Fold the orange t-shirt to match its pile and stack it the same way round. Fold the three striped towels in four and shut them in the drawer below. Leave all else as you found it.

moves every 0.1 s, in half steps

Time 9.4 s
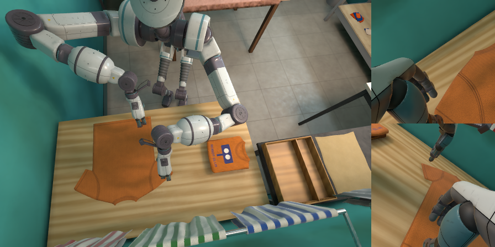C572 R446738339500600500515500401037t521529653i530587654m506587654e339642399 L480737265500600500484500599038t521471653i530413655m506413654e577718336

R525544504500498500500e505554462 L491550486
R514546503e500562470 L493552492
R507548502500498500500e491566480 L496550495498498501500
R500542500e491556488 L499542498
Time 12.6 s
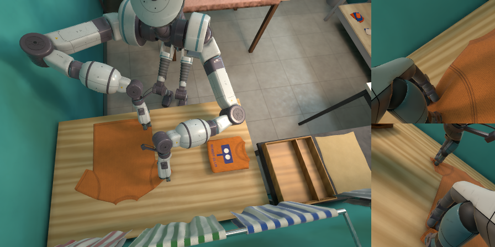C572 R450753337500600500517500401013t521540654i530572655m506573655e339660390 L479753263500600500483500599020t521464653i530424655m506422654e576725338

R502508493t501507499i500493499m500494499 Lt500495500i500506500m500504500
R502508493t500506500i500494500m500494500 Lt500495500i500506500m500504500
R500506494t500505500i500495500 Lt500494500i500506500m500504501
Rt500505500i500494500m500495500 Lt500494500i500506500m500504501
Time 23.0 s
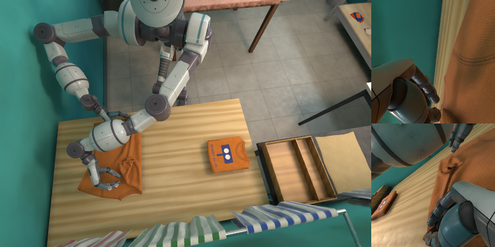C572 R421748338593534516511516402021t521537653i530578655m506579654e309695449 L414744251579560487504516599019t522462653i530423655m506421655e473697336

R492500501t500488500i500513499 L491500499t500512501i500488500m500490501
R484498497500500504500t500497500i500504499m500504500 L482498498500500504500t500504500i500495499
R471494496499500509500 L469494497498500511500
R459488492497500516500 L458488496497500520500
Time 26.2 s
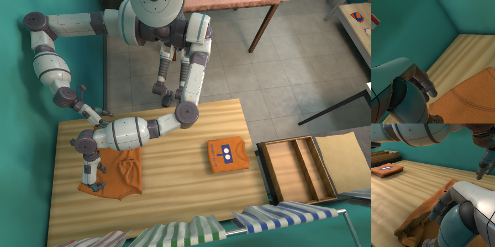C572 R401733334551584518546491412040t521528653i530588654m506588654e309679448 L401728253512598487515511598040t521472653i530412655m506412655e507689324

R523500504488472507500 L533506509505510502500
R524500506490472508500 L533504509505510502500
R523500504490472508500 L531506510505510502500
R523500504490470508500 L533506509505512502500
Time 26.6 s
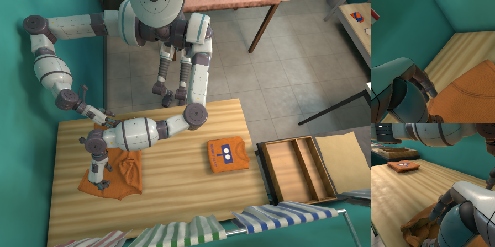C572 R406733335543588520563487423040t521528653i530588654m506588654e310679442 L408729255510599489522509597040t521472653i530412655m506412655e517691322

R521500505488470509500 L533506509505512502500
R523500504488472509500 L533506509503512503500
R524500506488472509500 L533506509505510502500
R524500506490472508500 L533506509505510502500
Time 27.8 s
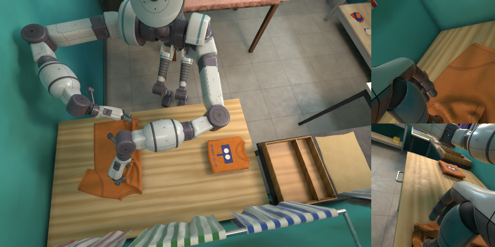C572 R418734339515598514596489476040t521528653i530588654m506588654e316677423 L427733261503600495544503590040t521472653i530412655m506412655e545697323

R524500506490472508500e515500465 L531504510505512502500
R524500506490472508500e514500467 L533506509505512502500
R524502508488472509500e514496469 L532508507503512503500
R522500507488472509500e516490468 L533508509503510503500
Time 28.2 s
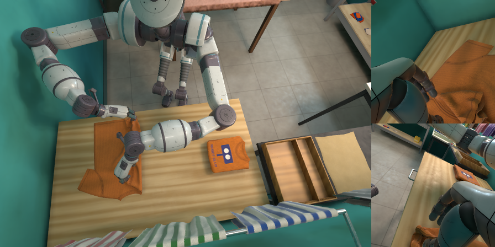C572 R423734340507599507600493496040t521528653i530588654m506588654e318676417 L433734263501600497552502586040t521472653i530412655m506412655e554699325

R522500509488472509500e516494468 L533504509504510500500
R522502507490472508500 L531506510504510500500
R517502506492476507500 L524506506505510502500
R512500504494482507500 L518504504
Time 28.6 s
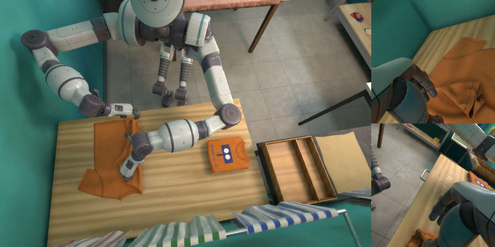C572 R426735341501600501599499514040t521528653i530588654m506588654e321675412 L439735265500600500557500582040t521472653i530412655m506412655e561700326

L511502502503504501500
R503500501
R500500500500500500500
hold
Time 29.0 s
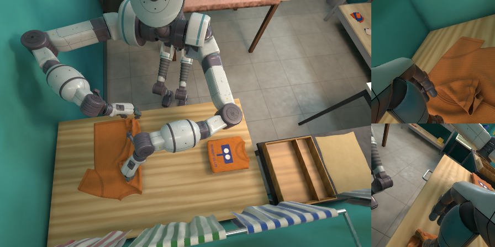C572 R427734341500600500599500517040t521528653i530588654m506588654e322674410 L440735265500600500558500581040t521472653i530412655m506412655e562700327

hold
R503504501t500504500i500497500m500497500 L491500505500506500500e497492499
R503508503t500506500i500496500m500495500 L480500509500514500500
R506512504i500496500 L469500516500522500500
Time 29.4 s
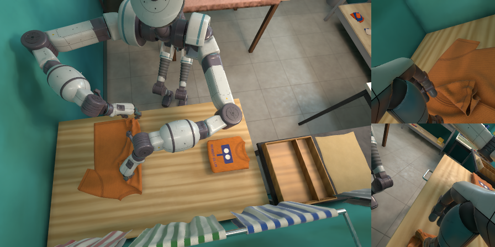C572 R427735341500600500599500517032t521532653i530585654m506585654e322674410 L438735266500600500563500578040t521472653i530412655m506412655e562699327

R508516504t500502500i500499500m500499500 L464502518500528500500
R508516504t501512498i500493499m500497499 L464504518500530500500
R508516504t500501500i500498500m500498500 L466504517500530500500
R506514504t501507498i500495499m500497499 L470506517501530502500
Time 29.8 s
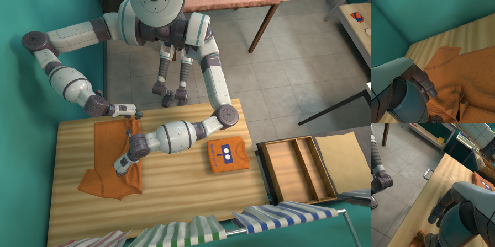C572 R429739342500600500599500517023t522538652i530581654m506582654e322675410 L431736270500600500578500563040t521472653i530412655m506412655e558701326

R506516504t500495501i500502501m500500501 L471506515501530502500
R503516503 L475508513500530500500
R502516499 L474508512500530500500e482502496
R500516500 L480510509500530500500
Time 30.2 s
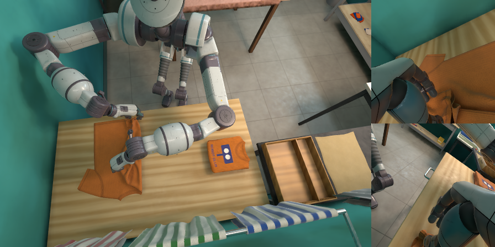C572 R429742342500600500599500517027t522535653i530582655m506582655e322676409 L425737272500600500589500546040t521472653i530412655m506412655e554702325

R500518500 L484510508501530502500
R500518500 L488512507501530502500
R500518500 L489514506500530500500
R500516500 L493516505502528499500
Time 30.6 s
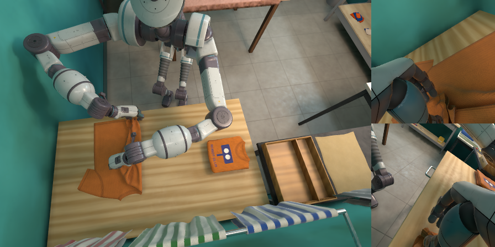C572 R429745342500600500599500517027t522535653i530582655m506582655e323678409 L423740274500600499597500526040t521472653i530412655m506412655e551704325

R500516500 L496518501502524499500
R500516500e498514501 L498528501500516500500
R500518500 L498540501
R500514500 L500544500e501516504
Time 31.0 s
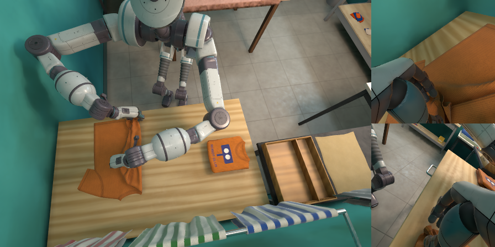C572 R429749342500600500599500517027t522535653i530582655m506582655e322680409 L422746274500600500599500516040t521472653i530412655m506412655e549708325

R500510500 L500534500
L500518500
L501510502
hold
hold
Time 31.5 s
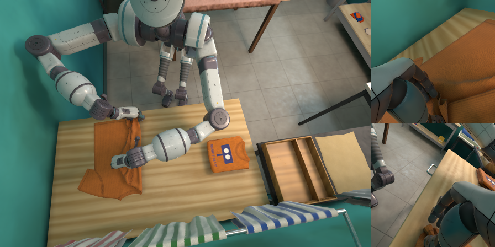C572 R429750343500600500599500517027t522534653i530582655m506582655e323680409 L422750274500600500599500517040t521472653i530412655m506412655e549710326

Rt500502500i500497500m500497500 Lt500497500i500501500m500502500
Rt500505500i500494500m500494500 Lt500494500i500505500m500506500
Ri500494500
Rt500505500i500494500m500494500 Lt500495500i500505500m500506500
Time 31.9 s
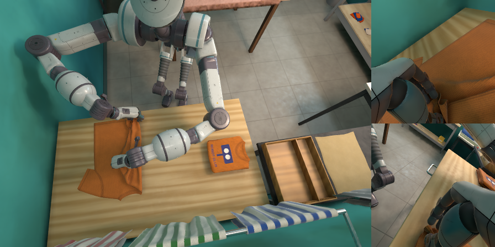C572 R429750343500600500599500517017t522539653i530576655m506577655e322680409 L423750274500600500599500517030t522467653i530416655m506417655e549710326

Rt500504500i500494500m500494500 Lt500496500i500505500m500506500
Rt500504500i500494500m500494500 Lt500496500i500505500m500506500
Rt499504500i500493499m500494499 Lt500496500i500505500m500506500
Rt499504500i500493499m500494499 Lt500496500i500505500m500506500
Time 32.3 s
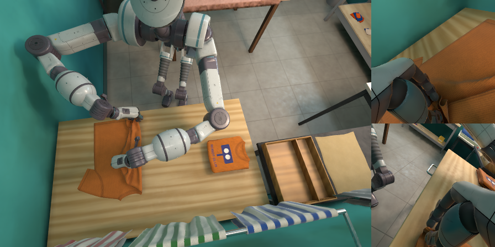C572 R429750343500600500599500517006t521543653i530569655m506569655e322680409 L423750274500600500599500517018t522462653i530422655m506425655e549710326

Rt500505500i500493500m500494500 Lt500496500i500505500m500506500
Rt500505500m500495500 Lt499496500i500505500m500506500
Rt500505500i500494499m500495500 Lt499495500i500505500m500506499
Rt500506500m500495500 Lt500495500i500505500m500506499
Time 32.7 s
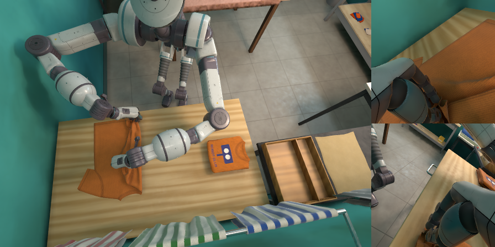C572 R429750343500600500599500517000t521546654i530565656m506564655e322680409 L423750274500600500599500517006t521457653i530428655m506432655e549710326

Rt500504499i500496499m500499500 Lt500495500i500505500m500506500
Rt501516494i499488495m500495497 Lt500495500i500506500m500505500
Rt503529489i498479492m501490495 Lt500495500i500506500m500505500
Rt505539483i498474488m501487493 Lt500494500i500506500
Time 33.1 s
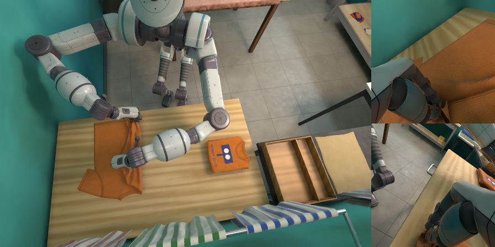C572 R429750343500600500599500517000t521547654i532563655m506561654e322680409 L422750274500600500599500517000t521453654i530433656m506438655e549710326

Lt500493500i500507499
Lt500495499i500504499
Rm503491495 Lt501482494i499513495m500506497
Lt503469488i498520492m501509495
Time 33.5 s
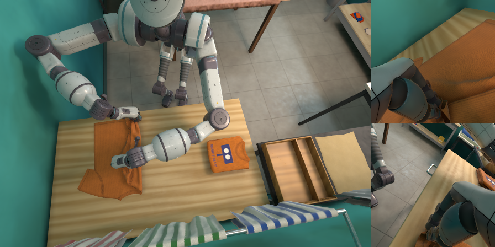C572 R429750343500600500599500517000t520548654i530564655m505560654e322680409 L422750274500600500599500517000t521454655i530437655m506440655e549710326

Rt505536484 Lt505460482i498525488m501512493
Rm501490494
hold
hold
Lt506462483
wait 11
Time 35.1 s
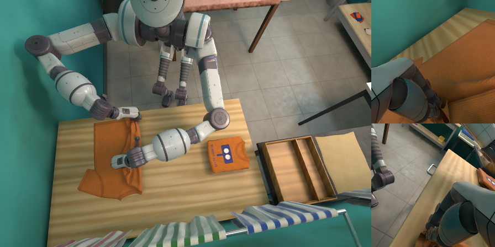C572 R429750343500600500599500517000t521548654i530564655m507561654e322680409 L422750274500600500599500517000t520451654i530436655m504441654e549710326

R502496499 L505492496
R504492500 L510484492
R507488502 L515476488
R508486504 L518472485
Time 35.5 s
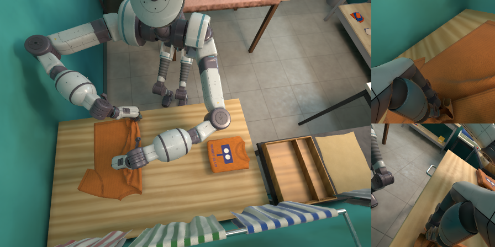C572 R430748343500600500599500517000t521548654i530564655m507561654e323679408 L425747272500600500599500517000t520451654i530436655m504441654e550709325

R510484503 L520468484
R509482501 L518468485
R509482501 L518468485
R507484502 L520470484
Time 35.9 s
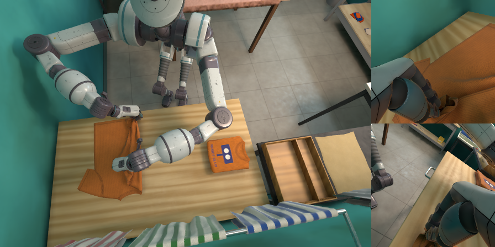C572 R432745343500600500599500517000t521548654i530564655m507561654e323678408 L428740269500600500599500517000t520451654i530436655m504441654e551706325

R510484503 L520470484
R510484503 L518470485e508480497
R507486502 L515472488e506480498
R505490502 L512480491e504486499
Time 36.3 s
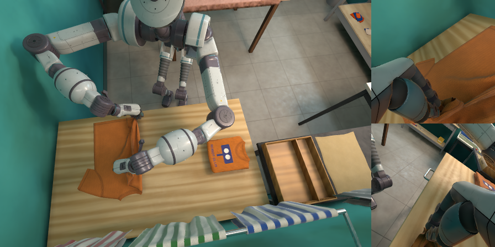C572 R434742344500600500599500517000t521548654i530564655m507561654e324676407 L432734266500600500599500517000t520451654i530436655m504441654e553702325

L505492496
L501498497
hold
hold
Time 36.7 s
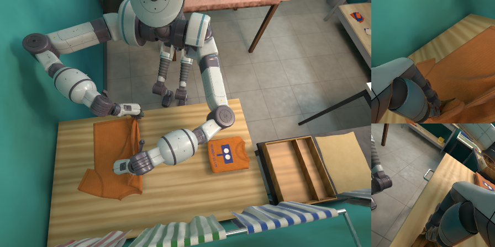C572 R434741344500600500599500517000t521548654i530564655m507561654e324676407 L432734266500600500599500517000t520451654i530436655m504441654e553702325

hold
hold
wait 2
R504500500 L508488497
R509498501 L519476493
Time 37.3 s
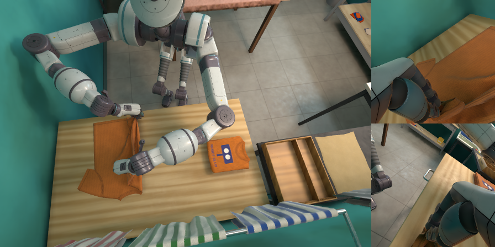C572 R434741344500600500599500517000t521548654i530564655m507561654e324676407 L433732266500600500599500517000t520451654i530436655m504441654e553702325

R513496501 L530464489
R518496502 L534462489
R518498502e507502489 L538462488
R518498502e507502489 L538466488502500499500
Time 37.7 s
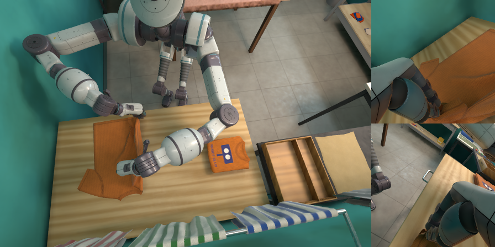C572 R438741344500600500599500517000t521548654i530564655m507561654e325675405 L440725263500600499599500517000t520451654i530436655m504441654e557699325

R518500502e507500489 L538470488
R518500502e507498489 L537474491
R518500502e507502489 L539478490
R518498502 L540482492
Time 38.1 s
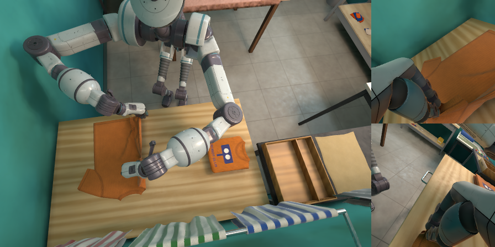C572 R441741345500600500599500517000t521548654i530564655m507561654e326675403 L448720262500600500599500517000t520451654i530436655m504441654e561696326

R518502502 L540488494
R516502503 L541494496
R516504503 L541500496e534498511
R516506503 L541506496e534500511
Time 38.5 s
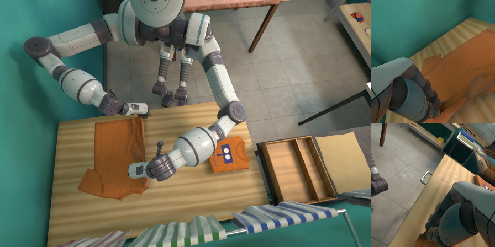C572 R444741345500600500599500517000t521548654i530564655m507561654e328675401 L456719261500600500599500517000t520451654i530436655m504441654e567696328

R516508503 L543512495e535504513
R518508502 L543518495
R518508502 L545520496
R518508502 L544522499
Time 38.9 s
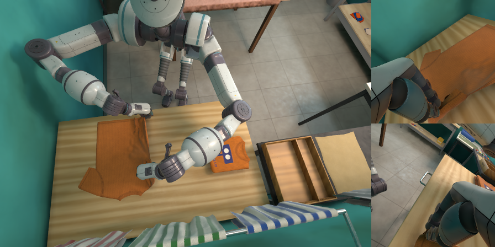C572 R448743346500600500599500517000t521548654i530564655m507561654e329675398 L465723260500600500599500517000t520451654i530436655m504441654e573697330

R516508503 L544526499
R516506503 L544526499
R517506505 L544528499
R517506505 L544528499
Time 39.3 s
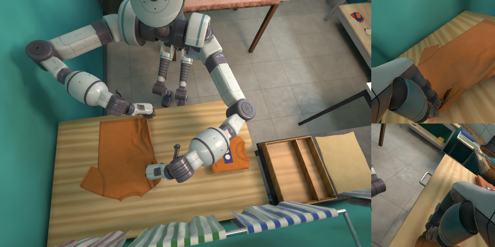C572 R451744346500600500599500517000t521548654i530564655m507561654e331675396 L473728260500600500599500517000t520451654i530436655m504441654e580701333

R516506503 L543528501e534508517
R516506503 L543526501e535506519
R518504502 L542524504e532508518
R518504502 L542524504e530510519
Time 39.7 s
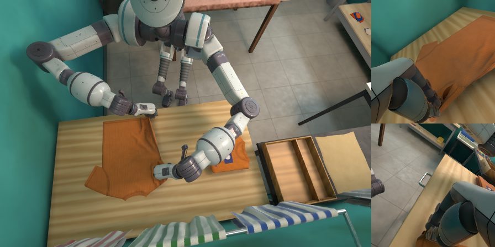C572 R455745347500600500599500517000t521548654i530564655m507561654e333675394 L482733260500600500599500517000t520451654i530436655m504441654e586702337

R516506503 L541526502e530510519
R516506503 L541526502
R517506505 L540526504
R517504505 L540524504
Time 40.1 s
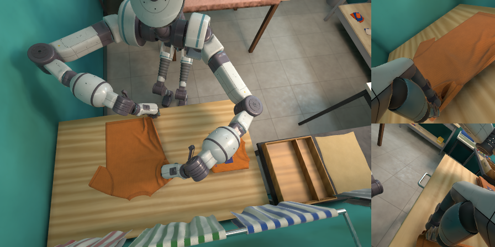C572 R458746347500600500599500517000t521548654i530564655m507561654e335675391 L490738261500600500599500517000t520451654i530436655m504441654e592705341

R517504505 L540526504
R516504503 L540528504
R515504501 L533522503
R511502502 L524514502
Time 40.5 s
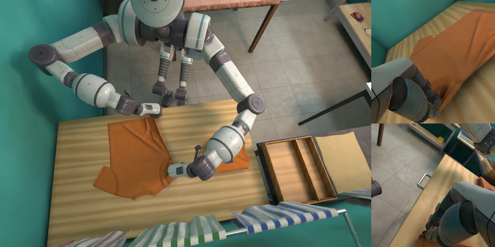C572 R461747348500600500599500517000t521548654i530564655m507561654e337675389 L497743262500600500599500517000t520451654i530436655m504441654e597707345

L511508502
R501500502
hold
hold
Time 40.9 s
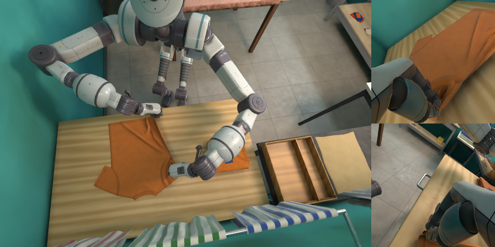C572 R462747348500600500599500517000t521548654i530564655m507561654e337675389 L498744262500600500599500517000t520451654i530436655m504441654e598707345

hold
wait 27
B499502500
B496508500
L502500499 B493516500
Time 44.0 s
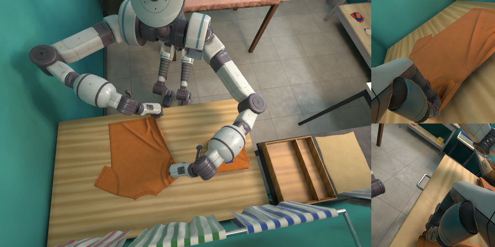C572 R463747348500600500599499517000t521548654i530564655m507561654e338675389 L499744263500600500599500517000t520451654i530436655m504441654e599707346

B490524500
B487530500
B486534499
B485535499
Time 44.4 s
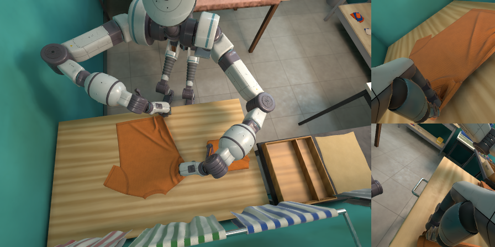C572 R476747350500600500599500517000t521548654i530564655m507561654e350675391 L513744265500600500599500517000t520451654i530436655m504441654e611707347

B486533499
B488528500
B491522500
B494514500
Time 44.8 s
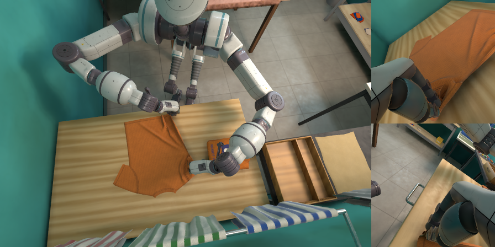C572 R488747352500600500599500517000t521548654i530564655m507561654e362675393 L525744266500600500599500517000t520451654i530436655m504441654e624707349

B497506500
hold
hold
hold
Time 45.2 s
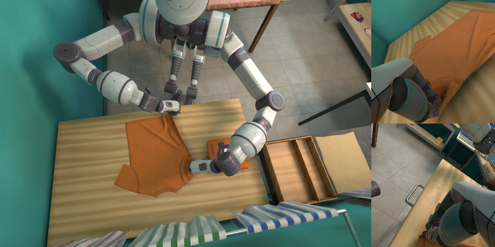C572 R488747352500600500599500517000t521548654i530564655m507561654e364675393 L525744267500600500599500516000t520451654i530436655m504441654e625707350

hold
hold
L500500500
hold
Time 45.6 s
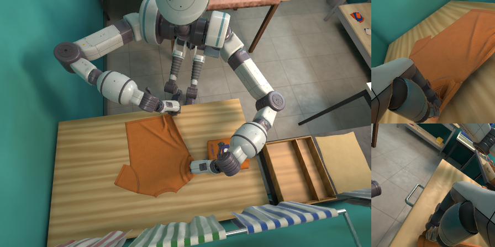C572 R489747352500600500599500517000t521548654i530564655m507561654e364675393 L525744267500600500599500517000t520451654i530436655m504441654e625707350

L498500501
L498498505
R500500500 L494498513
L492496518
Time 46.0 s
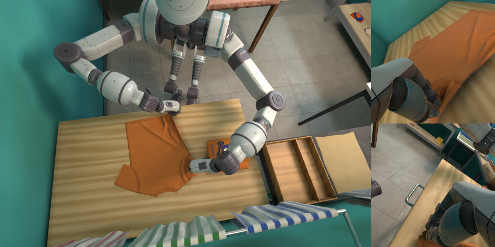C572 R489747352500600500599500517000t521548654i530564655m507561654e364675393 L524744268500600500599500516000t520451654i530436655m504441654e626707350

L489496521
L487496524
L487498524
L490496519
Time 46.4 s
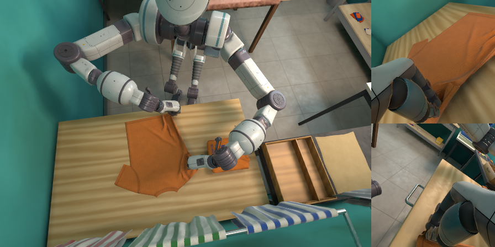C572 R489747352500600500599500517000t521548654i530564655m507561654e364675393 L522743273500600500599500516000t520451654i530436655m504441654e627707351

L494496513
hold
L499500503
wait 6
L498500501
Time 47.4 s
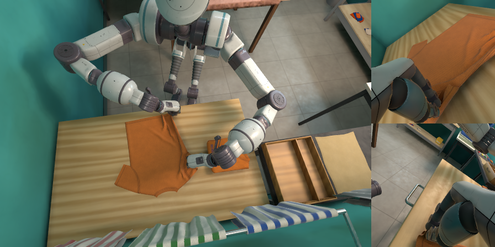C572 R489747352500600500599500517000t521548654i530564655m507561654e364675393 L521742274500600500599500516000t520451654i530436655m504441654e627707351

hold
hold
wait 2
B499503500
B496510500
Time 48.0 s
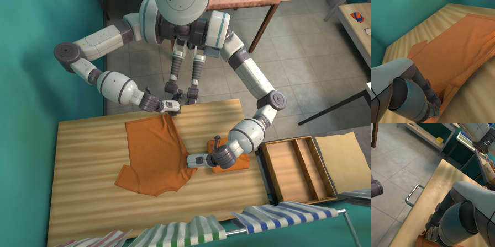C572 R489747352500600500599500517000t521548654i530564655m507561654e364675393 L521742274500600500599500516000t520451654i530436655m504441654e628707351

L502500499 B491519500
B488526500
B487528500
B489526500
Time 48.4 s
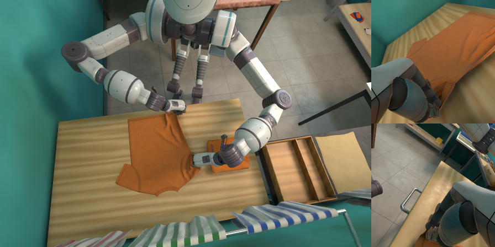C572 R499747354500600500599500517000t521548654i530564655m507561654e374675395 L531742276500600500599500517000t520451654i530436655m504441654e637707353

B492518499
B497508499
hold
hold
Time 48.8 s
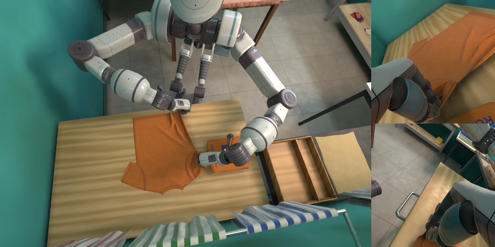C572 R504747355500600500599500516000t521548654i530564655m507561654e379675396 L536742277500600500599500516000t520451654i530436655m504441654e642707353

hold
hold
hold
hold
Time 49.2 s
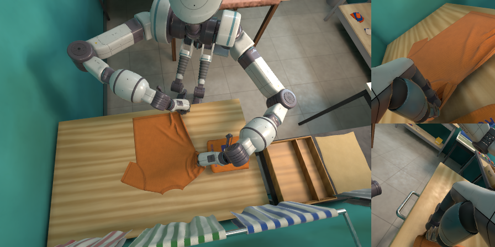C572 R503747355500600500599500516000t521548654i530564655m507561654e379675396 L536742277500600500599500516000t520451654i530436655m504441654e642707353

hold
hold
hold
hold
hold
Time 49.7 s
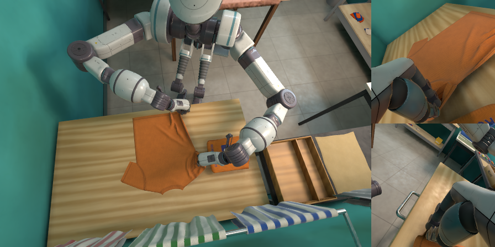C572 R503747355500600500599500516000t521548654i530564655m507561654e379675396 L535742277500600500599500516000t520451654i530436655m504441654e642707353

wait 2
R496498500501500497500 L494492500
R491496499502500493500 L485482499499500498500
R487492499500500489500 L476472498500500496500
R485492499501500487500 L470468499500500496500
